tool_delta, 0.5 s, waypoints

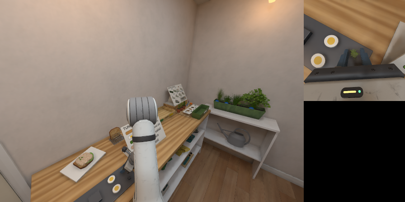R -194 669 482, -60 79 12, 19 0 98, 32. Base. Camera 1597, 0 35 94, 100 0 0

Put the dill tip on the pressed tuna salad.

R559502479504500497498 B500500500
